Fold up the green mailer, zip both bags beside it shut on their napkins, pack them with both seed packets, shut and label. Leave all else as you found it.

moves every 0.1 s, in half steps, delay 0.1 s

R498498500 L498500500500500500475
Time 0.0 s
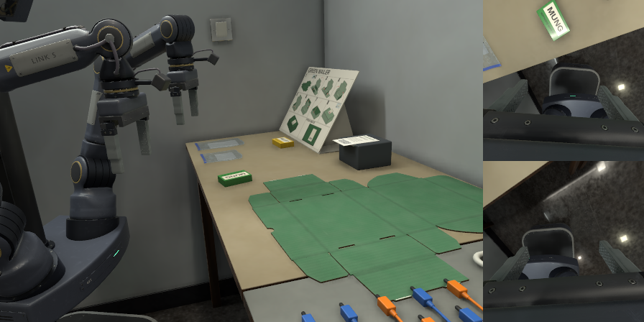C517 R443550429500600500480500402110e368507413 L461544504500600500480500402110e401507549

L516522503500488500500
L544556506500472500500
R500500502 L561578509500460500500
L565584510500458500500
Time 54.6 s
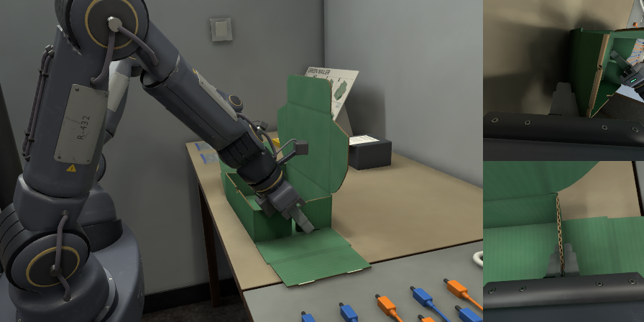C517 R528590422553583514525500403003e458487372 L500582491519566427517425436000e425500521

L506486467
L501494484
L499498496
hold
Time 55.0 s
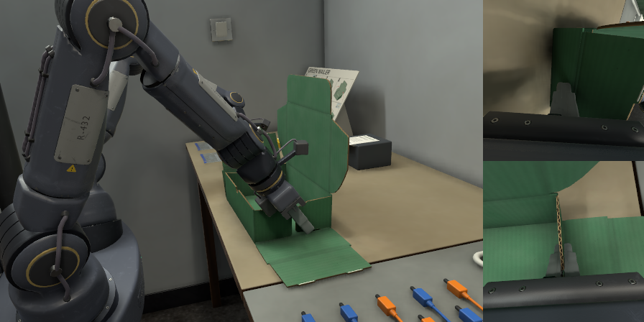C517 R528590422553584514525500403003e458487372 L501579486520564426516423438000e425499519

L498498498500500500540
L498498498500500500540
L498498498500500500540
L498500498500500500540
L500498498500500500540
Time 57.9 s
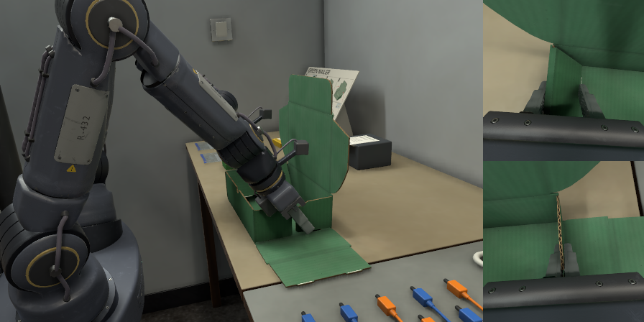C517 R528590422553584513524500403003e459487372 L514584476548587512525500403047e426484479

L494502523500500500490
L494500523500498500460
L495496515
L499494508
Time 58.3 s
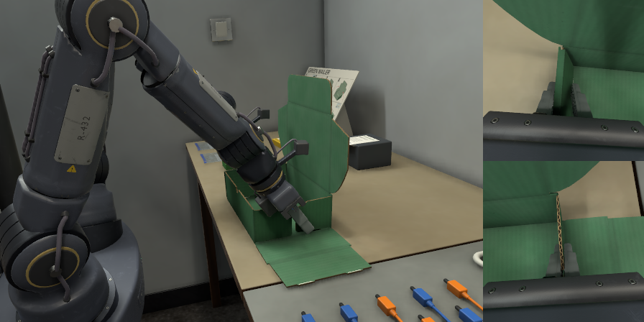C517 R528590422553584514525500403003e458487372 L513585480549586512526499403017e425484481

L501494496
L501494496
L501494496500500500500
hold
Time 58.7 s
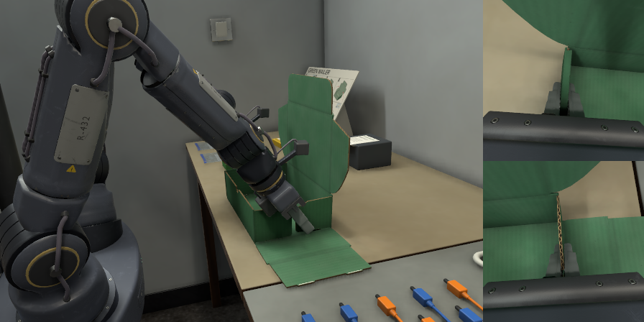C517 R528590422553584514525501403003e458487372 L513584481549586513526500403009e424484482

hold
hold
R502508500499500496522 L498496498498500500507
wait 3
L501498496
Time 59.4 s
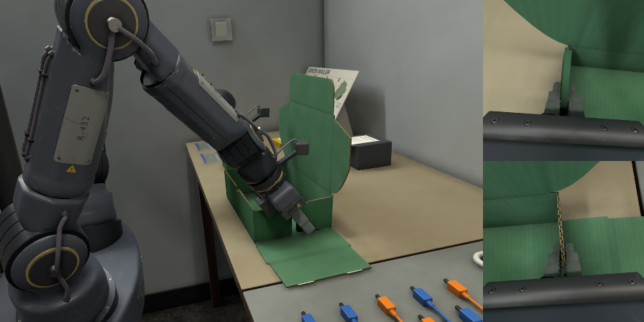C517 R528590422553584514525500403014e458487372 L513584481548586514525501403009e424484481

hold
hold
hold
R500506500 L502510498
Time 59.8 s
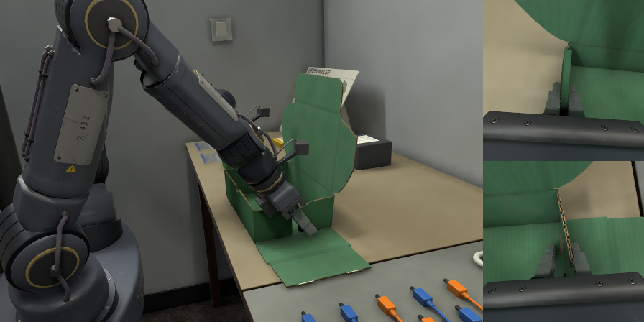C517 R528590422553584514525500403024e458487372 L513584481548586513525501403009e424484481

R498502500 L510528500498502500507
R496498497 L510536502
R496494497 L506538503500498502507
R498468498 L500534502
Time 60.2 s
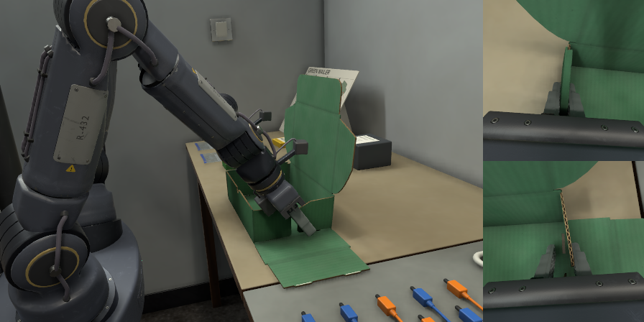C517 R527590422553584514525500403025e458487372 L515587481549586512524500403009e427485481

R498424498 L497528504500500500507
R498400487500502502500 L497530504
R494408468495502513500
R488440443493500529500 L497526504
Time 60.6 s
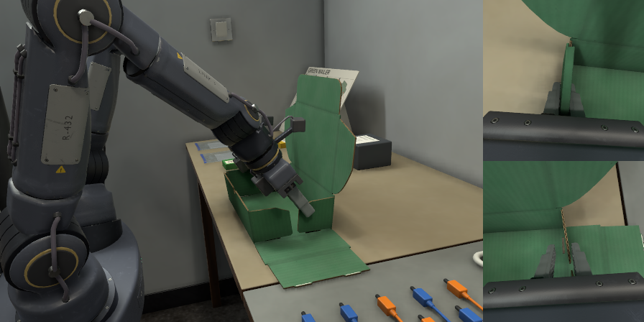C517 R527576420554583513524500403025e451484365 L515589481548587511524499403010e429486481

R483476414490500543500
R486508400489498547500
R498532400490498543500 L499522504
R510550402492500535500
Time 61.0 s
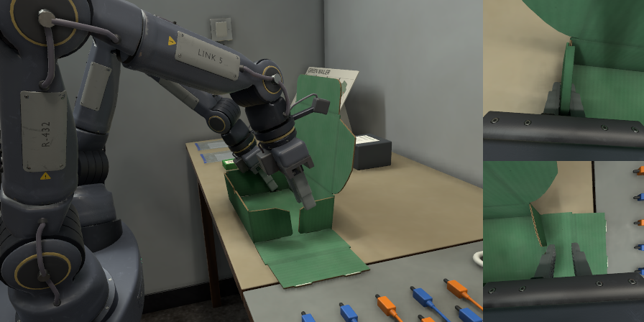C517 R524570403529595507524500403025e448485357 L515590481548587511524499403010e429486481

R519558406493500529500
R520566416494500523500
R516574434494500519500
R510560459495500513500
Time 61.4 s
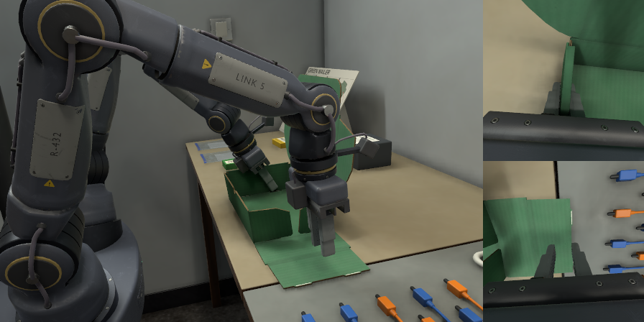C517 R528582383506600502525500403025e459490356 L515590481547587511524499403010e429486481

R504530480
hold
R498498502
hold
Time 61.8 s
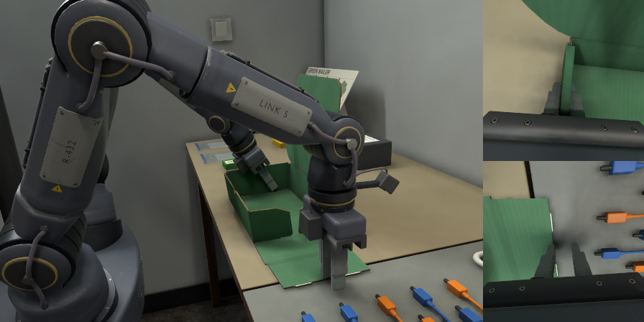C517 R529590377500600500525500403025e465493356 L515590481547587511524500403010e429486481

hold
hold
L499520504
hold
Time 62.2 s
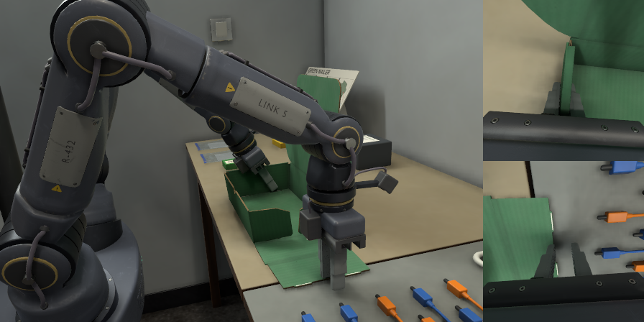C517 R529590378500600500525500403025e464493356 L515590481547587511524500403010e429486481

hold
R500498500500502500475 L499520504501500496490
hold
R498500502500500500500
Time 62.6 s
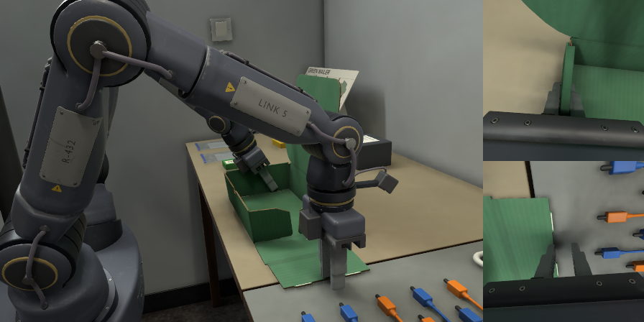C517 R529590378501600500524500403025e464493356 L515590481547587511524499403010e429486481

R498500502
hold
hold
hold
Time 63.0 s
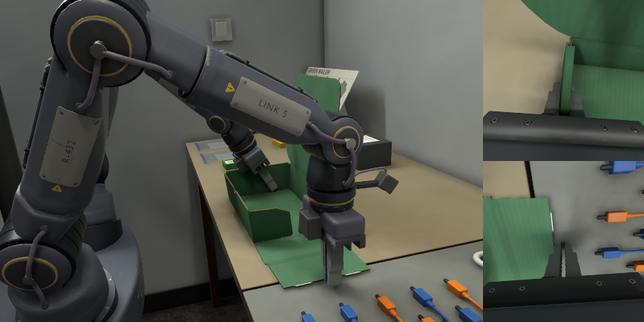C517 R529590378500600500524500403000e464493356 L515590481547587511524500403009e429486481

hold
R498504500500502500500
R494514497500504500500
R492516497498504500500
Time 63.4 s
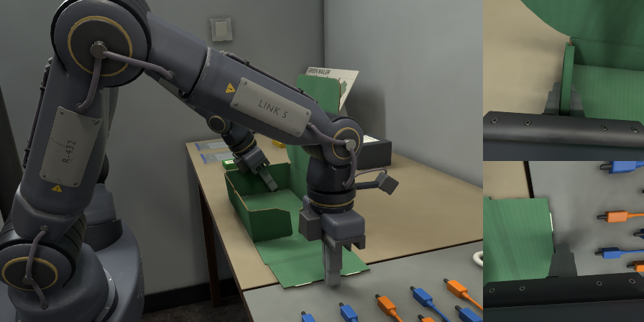C517 R529591378500600500523500403000e465493356 L515590481547587511524500403009e429486482

R493508503
R494504511
R492504521
R492500523504500503500
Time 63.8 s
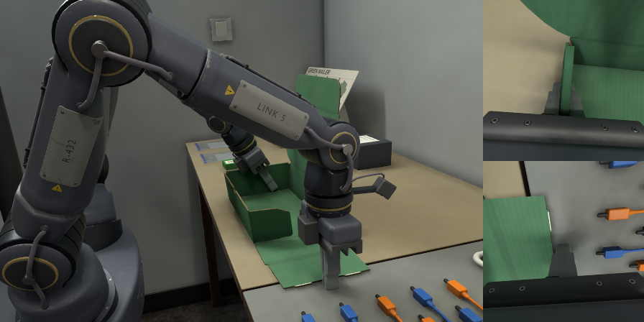C517 R528592378501600499522499402000e465493356 L515590481547587511523500403009e429486482

R495494517508500501500
R497480514516500503500
R497460516524500504500
R494452521528498505500
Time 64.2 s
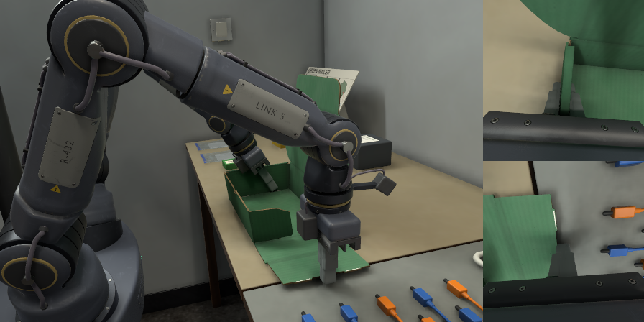C517 R527590380499600506521506403000e464493355 L515590481547587511523500403009e429486482

R493454527530498505500
R492462533527500507500
R491466539529500507500
R491476539535500508500
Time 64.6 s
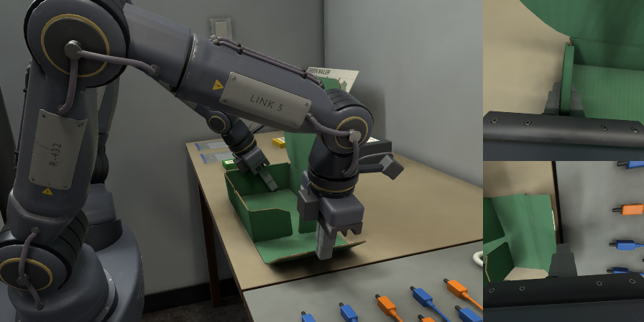C517 R526581384494597525521526406000e461492351 L515590481547587511523500403009e429486482

R492490533547500511500
R493506529551500509500e519528461
R493522527547500509500
R494536523
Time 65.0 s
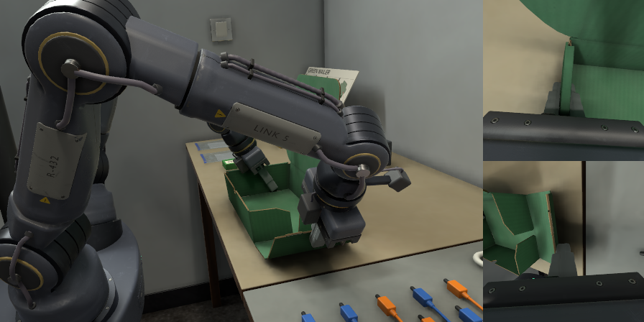C517 R525580390488582555518557420000e463496345 L515590481547587511523500403009e429486482

R494548519496500499500
R494546521474500495500
R491544527465500493500
R490542533469498494500
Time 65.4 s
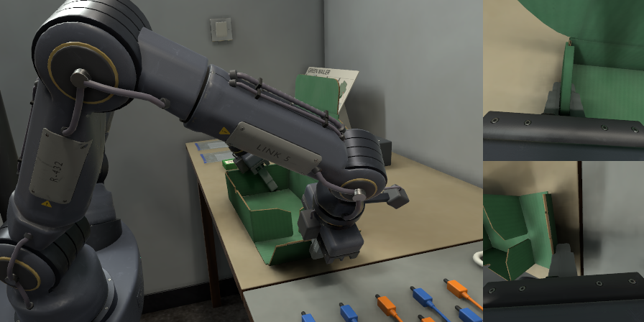C517 R525586391490585551518552417000e466498345 L515590481547587511524500403009e430486482

R487540538480498498500
R514474480506504499510 L501502504500500500500 B500500499
R514456466514504499505
hold
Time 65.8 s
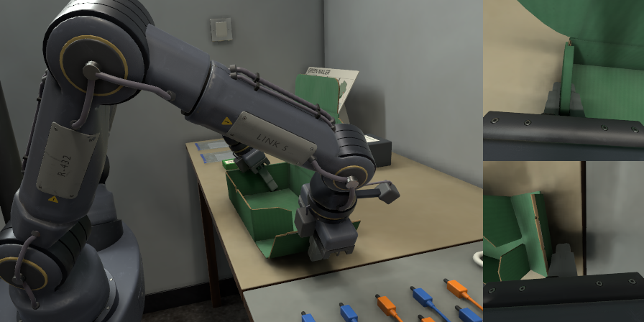C517 R526587391492588547518548414000e465496348 L515590482547588511523499403009e429486482

hold
hold
hold
R496508509503496505500 L498506502
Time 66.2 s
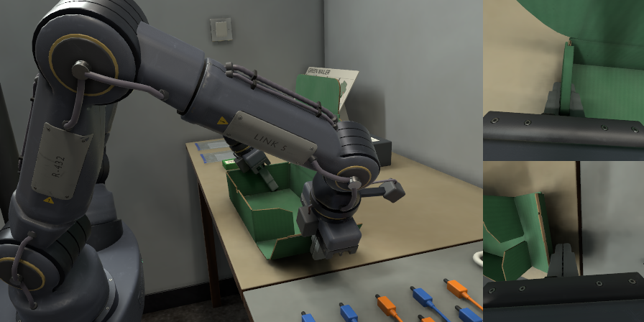C517 R526586391492587548519548415000e464496346 L515590481547588511523500403009e430486482

R494518519507492507500 L498510502
R494518519500494502500 L498514502
R495512513490498498500 L498516502
R494510511484500497500 L498518502
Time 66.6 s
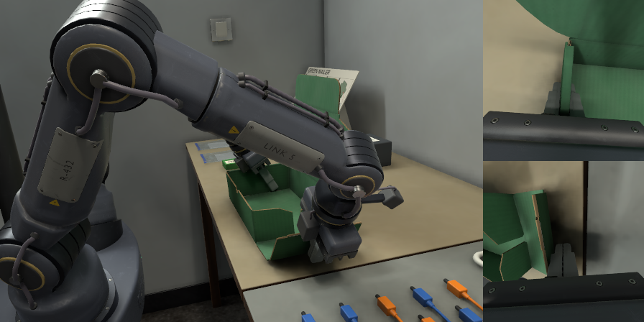C517 R525589394488587548521549416000e468498347 L515590481546588511523500403009e430486482

R497510508485500495500
hold
R499500504
hold
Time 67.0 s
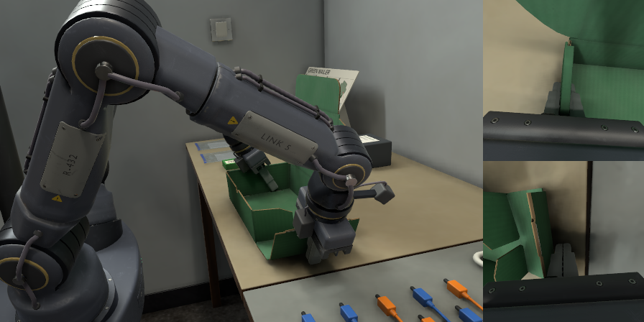C517 R525591395490591541522542412000e467497350 L515590481546588511523500403009e430486482

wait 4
R498498502
hold
hold
R497496506
R496492511
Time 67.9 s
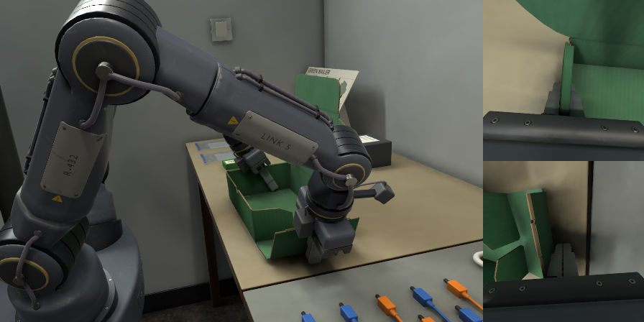C517 R525591396490591541522542412000e467497350 L515590481546588511523500403009e430486483

R495480515506500501500
R494464519515500505500
R491456525519500506500
R490454533522500504500
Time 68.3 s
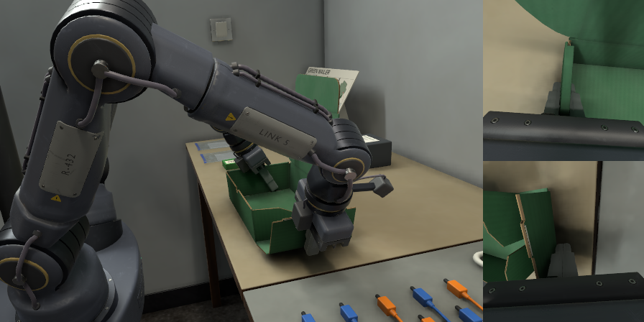C517 R524587398489588545521547414000e466496349 L515590481546588511523500403009e430486483

R490462533520500504500
R494478521517500505500
R504506480517500505500
R512534445518500503500
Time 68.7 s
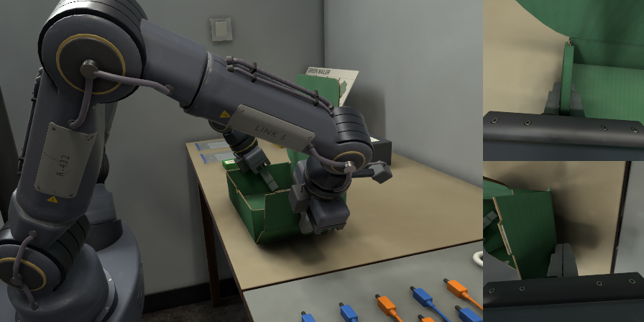C517 R523579403486581557519559421000e465496347 L515590481546588511523500403009e430486483

R508550455516500503500
R503554484514500503500
R498534500508500501500
R498512502
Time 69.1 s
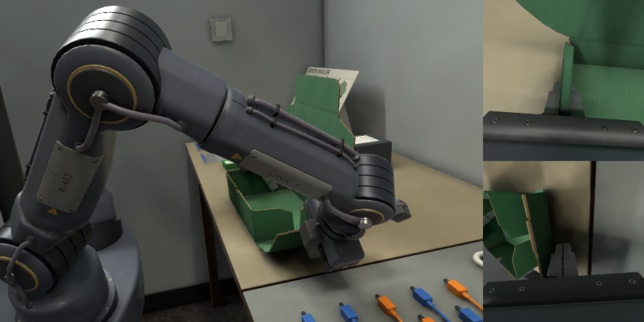C517 R525589395484573566517568429000e470503342 L515590481546588511523500403009e430486483

R498500502
hold
R497498504
R494496521
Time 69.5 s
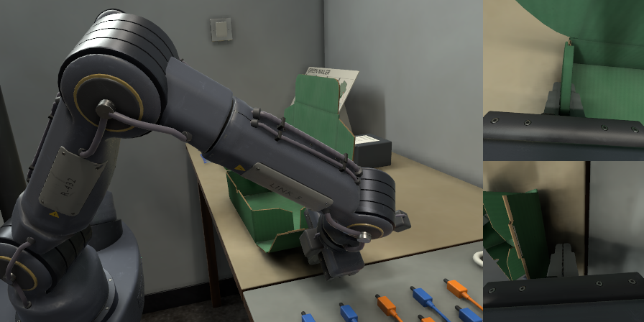C517 R525590395484572567517569430000e471504341 L515590481546588511523500403009e430486483

R491492539
R488478541504500501500
R490464531510500502500
R490458535512500502500
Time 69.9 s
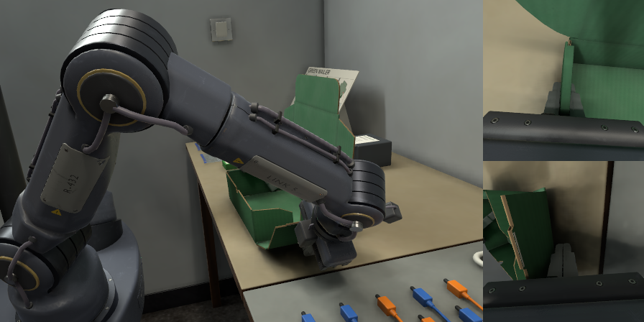C517 R523588401484572568516570430000e471503343 L515590481546588511523500403009e430486483

R489462539512500502500
R488464543510500502500
R488470543506500501500
R491482527
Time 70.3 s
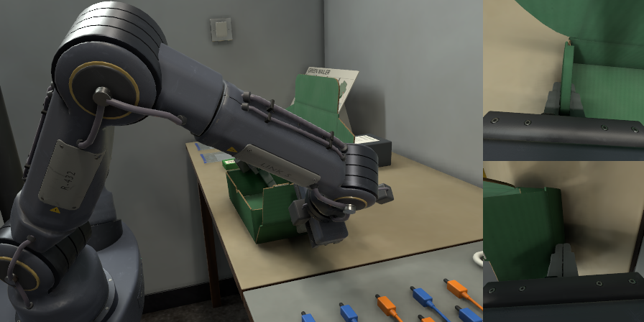C517 R521580409482566573515575436000e469501343 L515590481546588511523500403009e430486483

R496494511502498500500
R497498504
hold
R498498502500500500540
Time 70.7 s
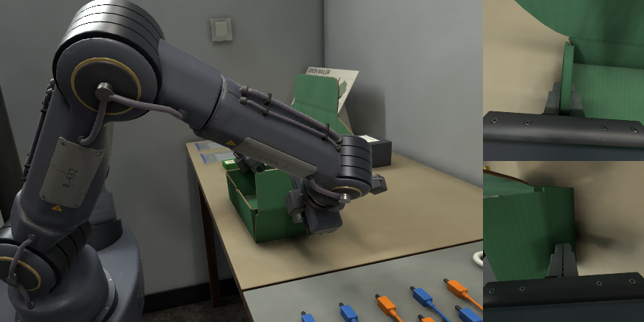C517 R521578412482565574515576437000e469500344 L515590481546588510523500403009e430486483

R498498502500500500540
R498498502500500500540 L500516502
R500498502500500500540
R500498502500500500540
R500498500500500500534
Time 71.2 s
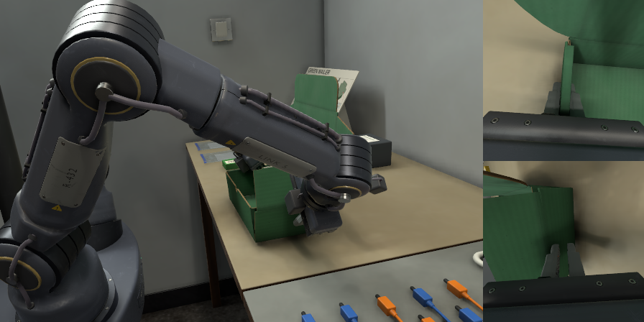C517 R521578412482565574515576437019e469500344 L515590481546588510523499403009e430486483

R498498500
hold
R498496502
R501478508504500501500
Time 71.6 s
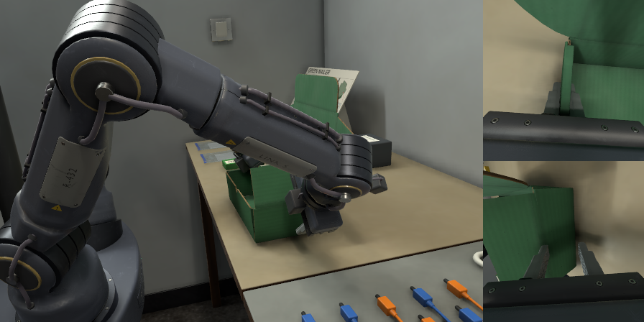C517 R521578412482565574515576437045e469500344 L515590481546588510523499403009e430486483

R503460517508500501500
R500466524508500501500
R494484531
R491500537489500494500
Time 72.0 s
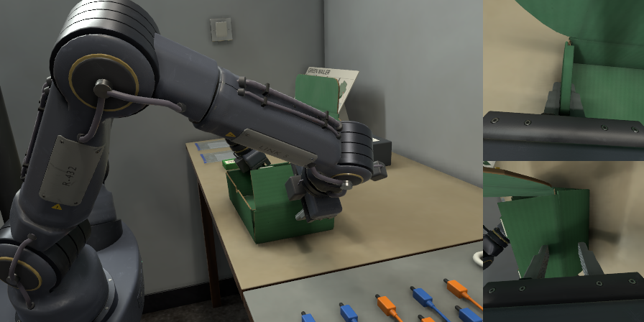C517 R521572416481561577514579440046e468499345 L515590481546588511523500403009e430486483

R491510537474502487500
R495518530459502478500
R500524520451504471500
R508528514448506464500
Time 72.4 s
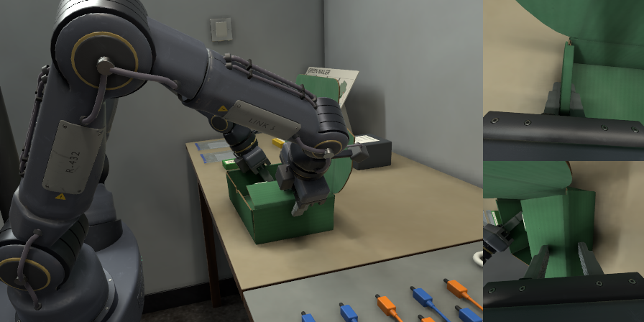C517 R520575423490579561522562424046e465495351 L515590481546588511523500403009e430486483

R512530510448508460500
R521528508453512457500
R525528509460514454500
R527526509466516451500
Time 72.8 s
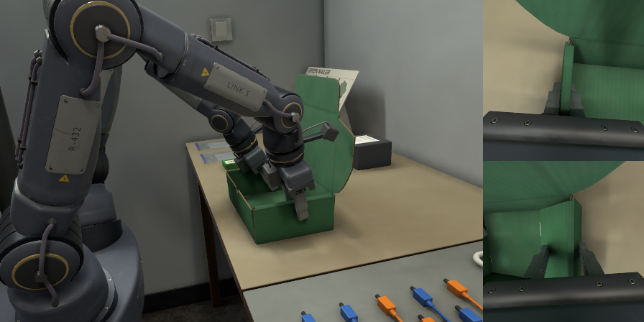C517 R523580425520594529528523407046e459488362 L515590481546588511523500403009e430486483

R525520509473514450500
R515510507484508467500
R506504503495504485500
hold
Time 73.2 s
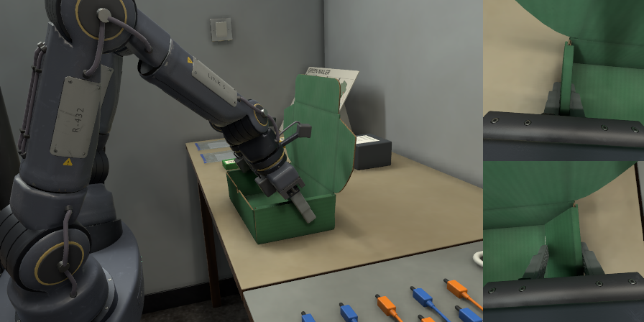C517 R527584426548587511524499403047e454485377 L515590481545588511524500403009e430486483

hold
R503502492500500500490
R505502485500500500490
R506502477500502502490
